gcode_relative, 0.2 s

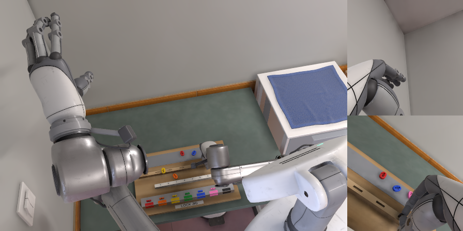R 539 -225 30, 0 0 -100, 85 -53 0, 0, tips 18 43 122, 19 61 125, 7 47 78, -11 43 69. L 504 146 852, 77 -62 -17, -35 -19 -92, 104, tips 9 10 133, 25 -112 135, 6 -113 135, -11 -113 131. Base. Camera -7 313 1235, 52 -39 -76, -66 -75 -8

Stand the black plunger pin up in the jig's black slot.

T1 G91 G1 X0.1 Y-0.6 Z2.6 A0.0 B0.0 C0.0 S0.4
T1 M100 (middle) 0.0 0.0 -1.5
T1 M100 (ring) 0.0 0.1 -1.6
